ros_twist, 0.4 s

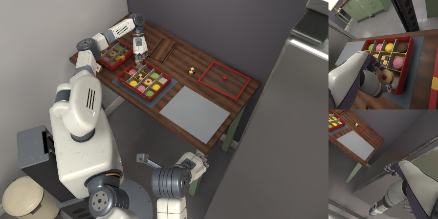R 320 -230 401, 0 0 -100, 82 57 0, 96, tips 15 -12 123, 21 106 124, 4 106 125, -13 107 122, -28 104 102. L 379 598 73, 0 0 -100, 22 97 0, 23, tips 15 -20 124, 15 -73 126, 6 -44 66, -10 -41 59, -21 -40 54. Base. Camera 166 -507 1238, 17 52 -83, 94 -33 -1

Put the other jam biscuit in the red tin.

right_twist: {linear: {x: 0.000, y: 0.000, z: 0.000}, angular: {x: 0.00, y: 0.00, z: 0.00}}
right_gripper: {position: 0.096}
right_thumb: {thumb_x: 0.000, thumb_y: 0.000, thumb_z: 0.000}
right_index: {index_x: 0.000, index_y: 0.000, index_z: 0.000}
right_middle: {middle_x: 0.000, middle_y: 0.000, middle_z: 0.000}
right_ring: {ring_x: 0.000, ring_y: 0.000, ring_z: 0.000}
right_little: {little_x: 0.000, little_y: 0.000, little_z: 0.000}
left_twist: {linear: {x: 0.000, y: 0.000, z: -0.054}, angular: {x: 0.00, y: 0.00, z: 0.00}}
left_gripper: {position: 0.008}
left_thumb: {thumb_x: 0.000, thumb_y: 0.000, thumb_z: 0.000}
left_index: {index_x: 0.000, index_y: 0.000, index_z: 0.000}
left_middle: {middle_x: 0.000, middle_y: 0.000, middle_z: 0.000}
left_ring: {ring_x: 0.000, ring_y: 0.000, ring_z: 0.000}
left_little: {little_x: 0.000, little_y: 0.000, little_z: 0.000}
cmd_vel: {linear: {x: 0.000, y: 0.000}, angular: {z: 0.000}}
